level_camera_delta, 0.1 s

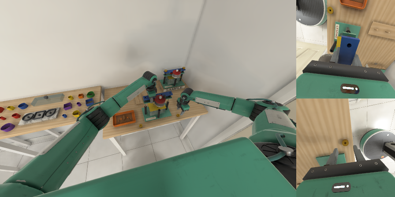R 272 705 476, 0 100 -1, 26 -1 -96, 50. L 20 586 503, 5 100 1, -26 1 97, 36. Base. Camera 1586, 0 75 66, 100 0 0

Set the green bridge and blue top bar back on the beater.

R500500500 L500503501500500499490 B500500500
